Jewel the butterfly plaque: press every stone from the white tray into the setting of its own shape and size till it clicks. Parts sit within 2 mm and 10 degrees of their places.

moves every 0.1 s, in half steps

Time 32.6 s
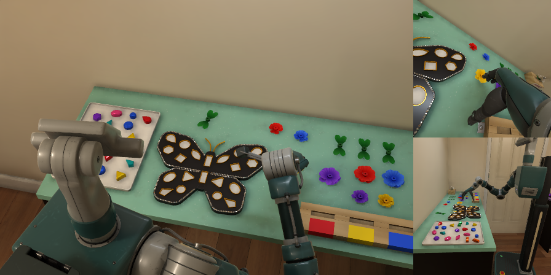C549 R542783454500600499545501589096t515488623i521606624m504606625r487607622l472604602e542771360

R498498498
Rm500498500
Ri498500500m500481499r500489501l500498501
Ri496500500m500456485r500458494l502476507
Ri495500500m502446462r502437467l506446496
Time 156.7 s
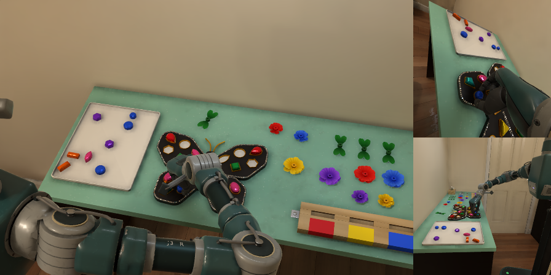C549 R471790455499600503445497583012t515526624i516562625m507545563r490542556l478542551e512719361

R498486498t500497500i499504500
R496478501t500499500i500504500m500500502r500499501l500499501
R493478507t500501500i500504500r500497503l500500503
R488482514m500499507r500498506l501498505e502492514
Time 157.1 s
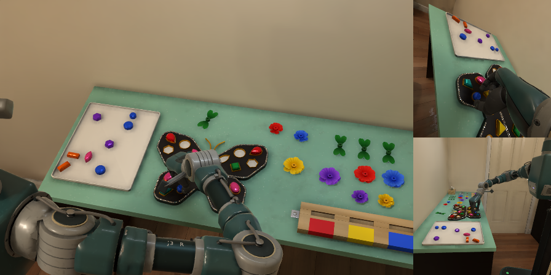C549 R471787456499600503445497583017t515524624i515567625m507545564r490542557l478541552e512718361

R485490521m500500506l500499503
R486498523r500500503l501498503
R488506514m500501503r500500502l501499503
R495512505r500500502
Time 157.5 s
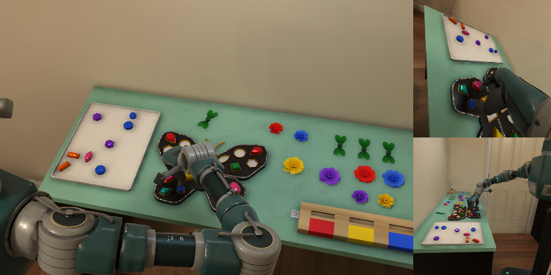C549 R469785460499600503445498583017t515525624i515569625m507545570r490540562l478539556e512718366

R496516499r500500502l500500502
R498520498m499500502r500500502
R498524498l500500501
R498526498500500502500m500499501r500500501
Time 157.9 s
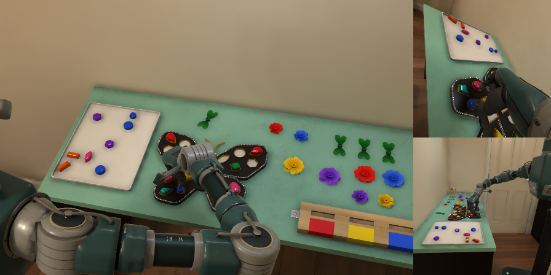C549 R468786460500600503445498583017t515525624i515569625m506545573r490540565l479539559e512719366

Rt499500501m500499501
hold
Rt499501501
Rt499501501
R497524496t499496501i500504500
R497508496t499494501i500505500
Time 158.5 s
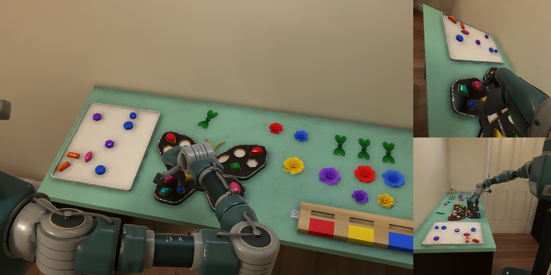C549 R468786460500600502445498584017t515524624i515570625m506544574r490540565l479539559e512719367

R495492497t499493501
R478482502t500492501
R455478508t500496500
R429484514t501501499
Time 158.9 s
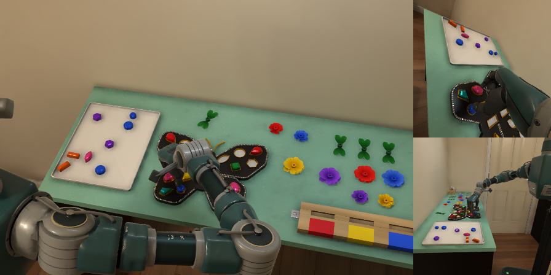C549 R464784461499600503445497583027t514517625i515574625m506544574r490540565l479539559e512719368

R416492521
R409496524
R407498524e483524564
R405500525e479524569
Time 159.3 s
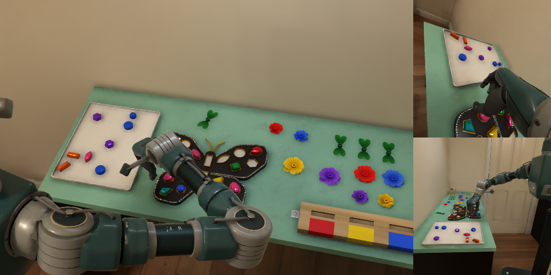C549 R446783466499600503445497584024t515519624i515574625m506544574r490540565l479539559e509724380

R404500523
R404500523
R407500524
R411502524
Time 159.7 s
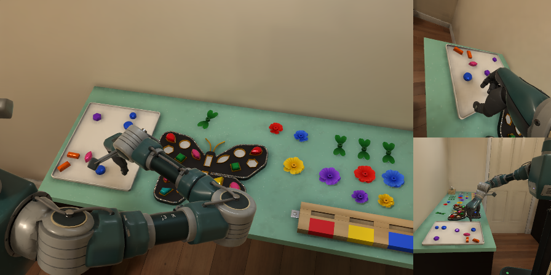C549 R426783472499600503445497584024t515519624i515574625m506544574r490540565l479539559e501731396

R418508520
R437514513
R459522509
R478528504
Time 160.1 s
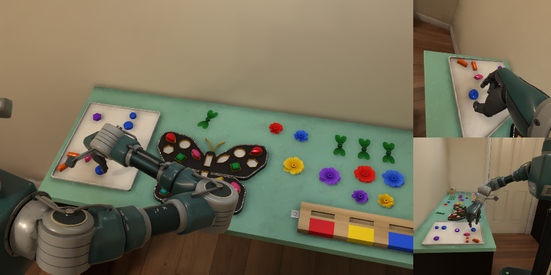C549 R412786475499600503445497584024t515519624i515574625m506544574r490540565l479539559e493737405

R492532501
R498528498
R498520498
R498510498
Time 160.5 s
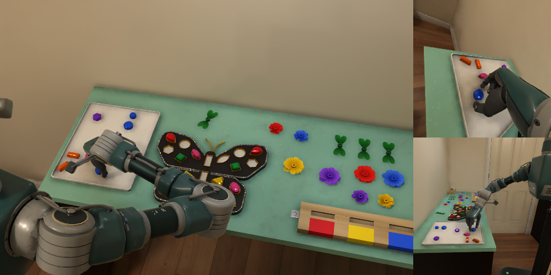C549 R412791475499600503445497584024t515519624i515574625m506544574r490540565l479539559e492740404

hold
hold
Rt500504500i500495500
hold
Rt500504500i500495500
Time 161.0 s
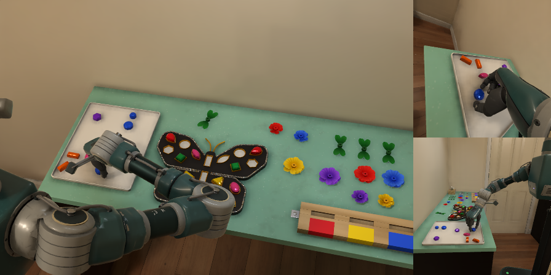C549 R412792475499600503445497584020t515522624i515571625m506543574r490540565l479539559e492740404

Rt500504500i500495500
Ri500495500
Rt500504500i500495500
Rt500501500i500499500
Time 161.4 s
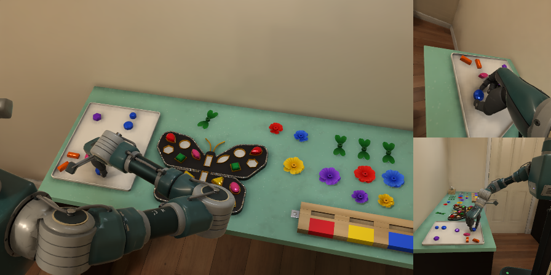C549 R412792475499600503445497584016t515524624i515566626m506543574r490540565l479539559e492740404

Rt500505499i500495498m500500499l500500499
Rt500509498i501491497m500500497r500500497l501500497
Rt500511498i501489497
Rm500500497r500500497l501501497
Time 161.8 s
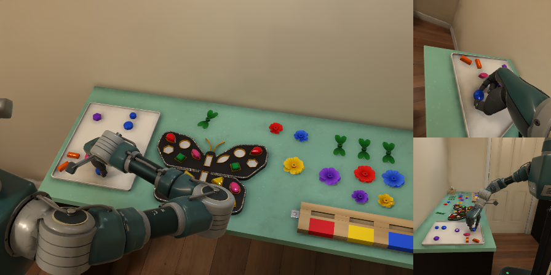C549 R412792475499600503445497584014t515525624i515565625m506544571r490540563l479539557e492740404

Rt501512498m500500497r500500497l501500498
Rm500500497r500500497l500500498
R498502500t501511497m500500497r500500497l500500498
hold
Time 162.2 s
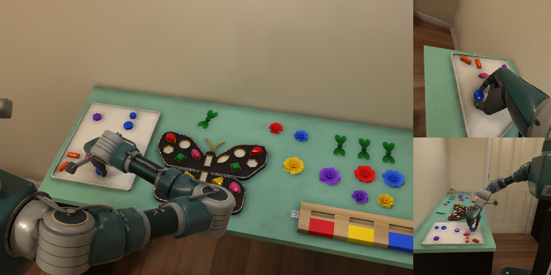C549 R412792476499600503445497584014t515525624i515565625m506544567r491540559l479539554e492740404

R498492500m500500497r500501498l500501498
R498476498500502500500e505484505
R509464503500506500500i502489497m500500497r499501498
R530464509500514500500
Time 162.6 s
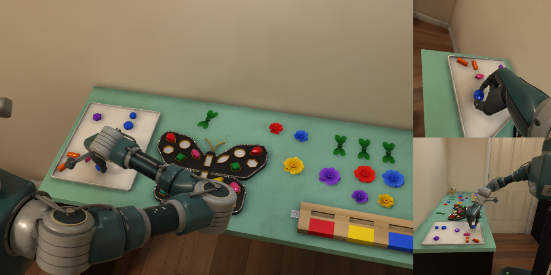C549 R413786476499600503448497585014t515525624i515565625m506544564r490541557l479540552e493738405

R556470519500520500500m500501498r499501499l500501499
R575480525500520500500
R589488531500520500500
R595494534500520500500r500502499l500501499
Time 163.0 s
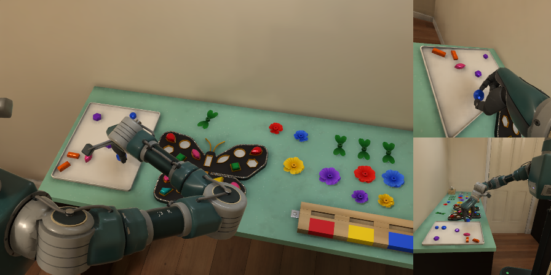C549 R431783482499600503462497592015t515525624i515565625m506545563r490541557l478541551e498734400

R599498533500520498500
R599498533500520498500
R597498534502520500500e517480481
R597500534502522500500
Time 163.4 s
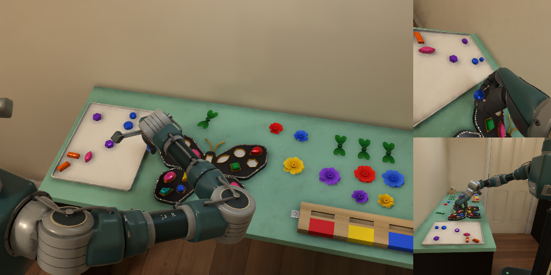C549 R453783490500600503476497597015t515525624i516565625m506545563r490543556l478542551e502730395

R595500532500522498500
R588502529500520498500
R573506524502518500500
R552512517502518500500
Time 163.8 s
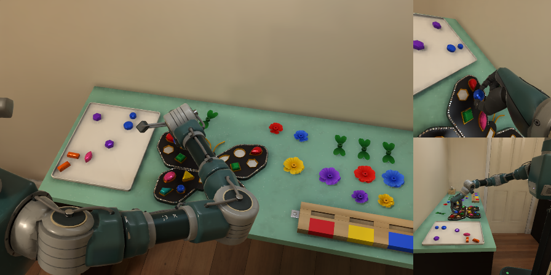C549 R470784495500600503490497599015t515525624i516565625m506545563r490543556l478542551e504728393

R530516509500512498500
R509516505500506498500
R500514500
R496510499
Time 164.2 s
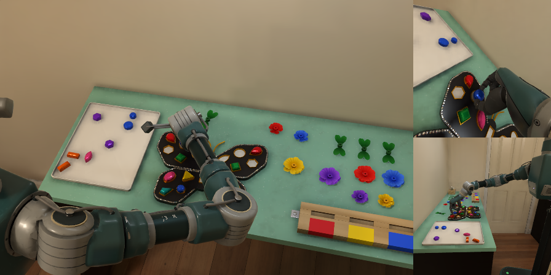C549 R473787496501600503495497600015t515525624i516565625m506545563r490543556l478542551e503729394

hold
R496502499
hold
hold
hold
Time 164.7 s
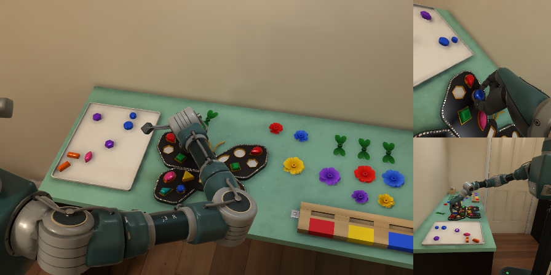C549 R473788496501600503495497600015t515525624i515565625m506545563r490543556l478542551e503730393

R498500500500498500500
R498504500
R498508500
R498508498
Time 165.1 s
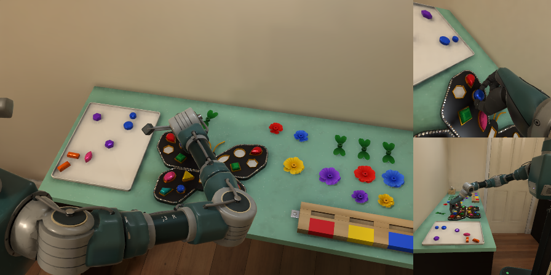C549 R473789497501600503494497600015t515525624i516565625m506545563r490543556l478542551e502730394

R498504498
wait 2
Rt500506499i500495499
Rt500499500i500499500
R498498498i500501500
Rt500498500i500501500
Rt500498500i500502500
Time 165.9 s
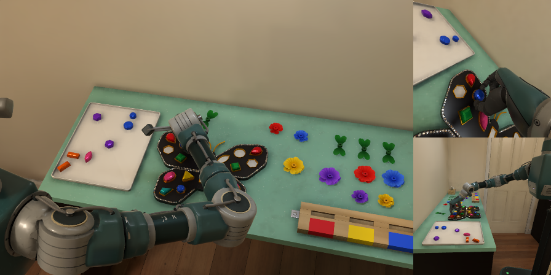C549 R473790496501600503494497600018t515523624i515567625m506545563r490543556l478542551e502730394

R498494500t500497500i500503500
R498486500i500503500m500500501
R498478500t500499500i500504500m500499505r500499502l500499501
R497480509m500498507r500498506l501498505
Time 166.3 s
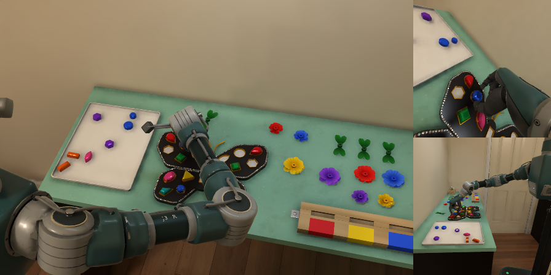C549 R473787497501600503494497600022t515521624i515571625m506544566r490542557l478541551e503730394

R498484521i500502500m500499507r500499504l500498504
R497490529m500500506r500497504l501498505
R497496531r500498504l501499504e490494526
R497506519l501500504e493496519
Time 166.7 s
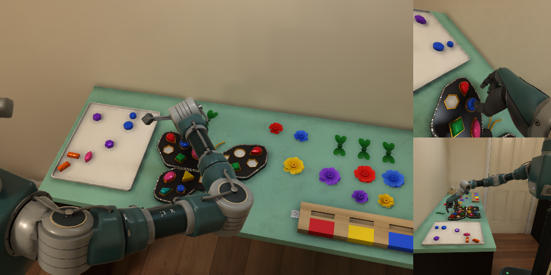C549 R473785503501600503494497600022t515521624i515573625m506543573r490539564l479539558e501729398

R499512506m500500501l500500502
R498516498m500500501r500501501l500500501
R498520498r500501501
R498524498r500501501
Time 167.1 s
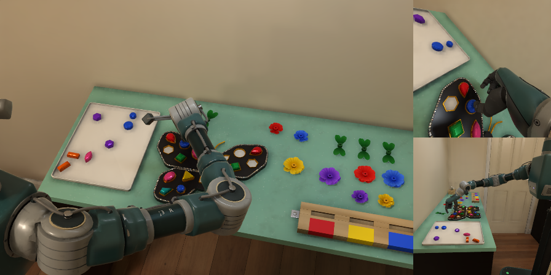C549 R473786503501600503494497600023t515520624i515573625m506543574r490540565l479539559e500729400

R500526498t500501501
R499524496500500500500
hold
hold
R499508496t501500501i500502500
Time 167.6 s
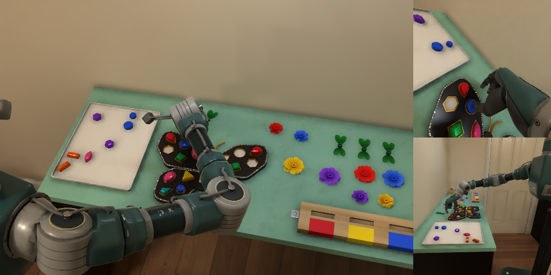C549 R473786504500600503494497600023t515520624i515573625m506543574r490540566l479539559e500729400

R495492497502498500500
R478482504502494500500i500501500
R457478510502490500500
R434484518502488500500t500500499
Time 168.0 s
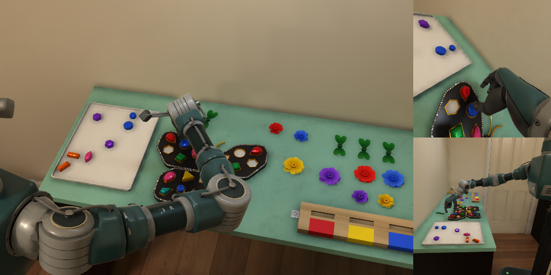C549 R469784505500600503490497599024t516520625i515574625m506543574r490540566l479539559e500728402

R421490524502488500500
R411496528500488500500
R410498530500488500500e463502553
R408498530500488500500e461498554
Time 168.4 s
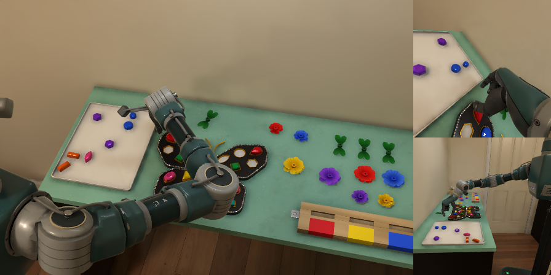C549 R451783511500600503481497598024t516520624i515574625m506543574r490540566l479539559e493729411

R410498530502488500500
R413504525500490500500
R421508524500490500500
R440516519500490500500
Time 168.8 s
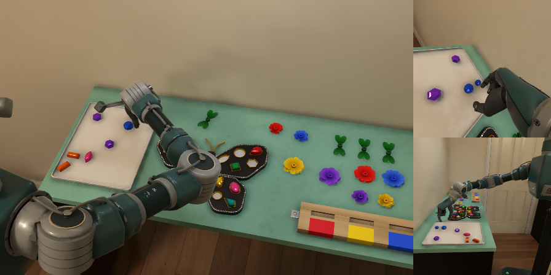C549 R433783517499600503473497596024t516520624i515574625m506543574r490540566l479539559e484730421

R459522511502490500500
R481528505
R494530501
R498526498
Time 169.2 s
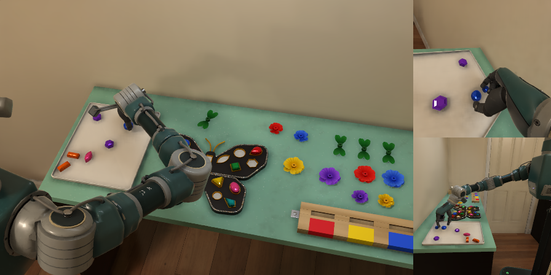C549 R428789519499600503469497595024t516520624i515574625m506543574r490540566l479539559e479733424

R496520499
hold
R498502498
hold
hold
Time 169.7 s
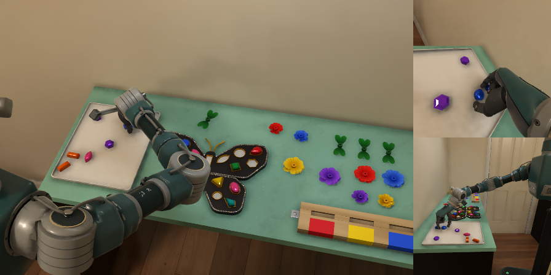C549 R428792518499600503469496595024t515520624i515574625m506543574r490540566l479539559e479735423

R500500500498500498500t500504500i500495500
hold
Ri500495500
Rt500503500i500495500
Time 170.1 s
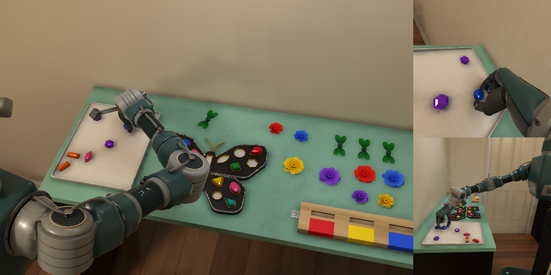C549 R428792519500600502468498595018t516523624i515569626m506543574r490540566l479539559e478734424

Rt500503500i500495500
Rt500503500i500495500
Rt500501500i500498499
Rt500505499i501494498m500500499r500500499l500500499
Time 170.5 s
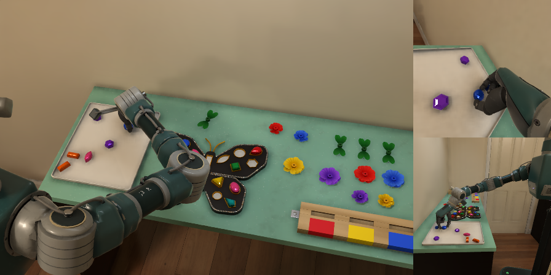C549 R428792519500600502469498595015t516524624i515566625m506543574r490540566l479539559e479734424

Rt500510498i501490497m500500497r500500497l501500497
Rt500511497i501489497
Rt500512497m500500497r500500497l501501497
Rm500500497r500500497
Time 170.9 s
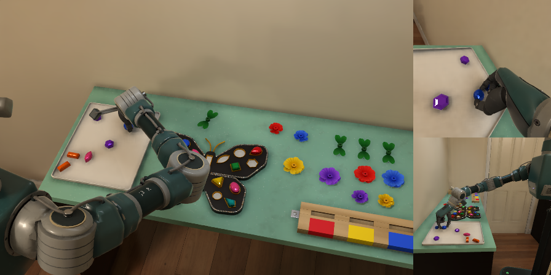C549 R428792519500600502469498595014t515525624i515565625m507543570r490540562l479540556e478734424

Rt501511498m500500497l500500498
Rm500500497r500500497l500500498
R498498500
R498484498m500500497r500501497l500501498
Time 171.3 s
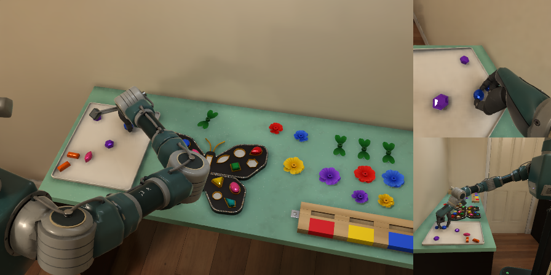C549 R428792519500600502469498595014t515525624i515565625m507543567r490540559l479540553e478734424

R502468498
R521460490m500500497l500501498
R543464480m500501498r500501499e537476479
R570474472
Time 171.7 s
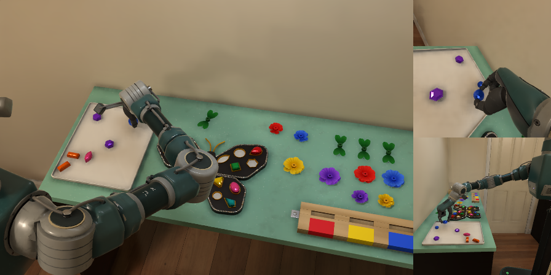C549 R435784516500600503469497595014t515525624i515565625m507544563r490541557l478541551e483731421

R585484465
R595494461m500501499r499501499l500501500
R599498460
R601500460
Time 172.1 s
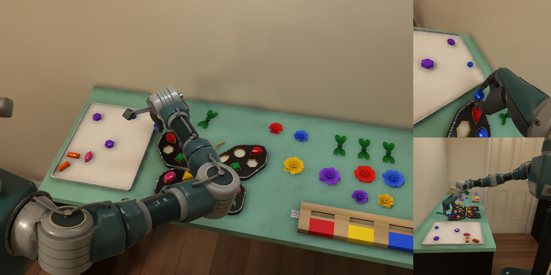C549 R457783508500600503469497595015t515525624i515565625m507545562r490542556l478542551e495729409

R601498460e541484444
R601498460e537484445
R601498460e531488446
R601500460e525490447
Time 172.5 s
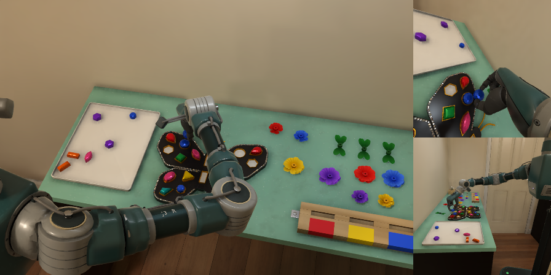C549 R476783500500600503468497595015t515525624i515565625m507545562r490542556l478542551e503726397

R601498460
R601498460
R600500458
R595502461
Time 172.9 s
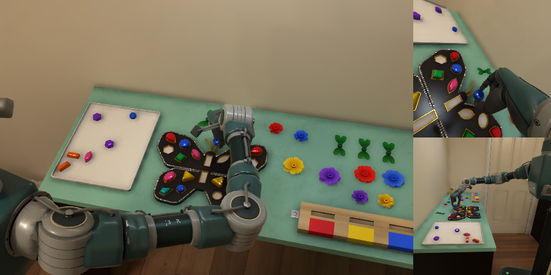C549 R501783491500600502468498595015t515525624i515565625m507545562r490542556l478542551e507724387

R586504467
R565510475
R542514483
R519516491
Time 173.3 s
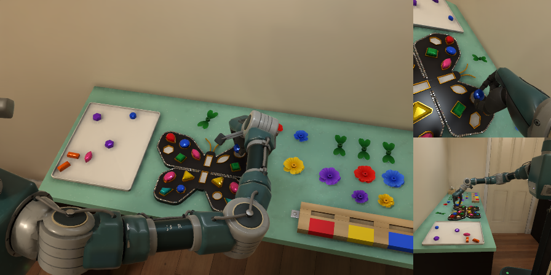C549 R514785486499600502468498595015t515525624i515565625m507545562r490542556l478542551e507725384

R503514495
R496512499
R496508501
hold
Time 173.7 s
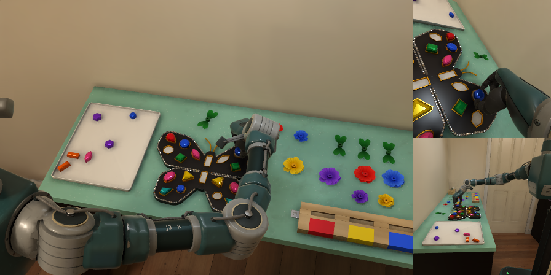C549 R514788486500600502468498595015t515525624i515565625m507545562r490542556l478542551e507726384

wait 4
R498496498
hold
hold
hold
R496500499
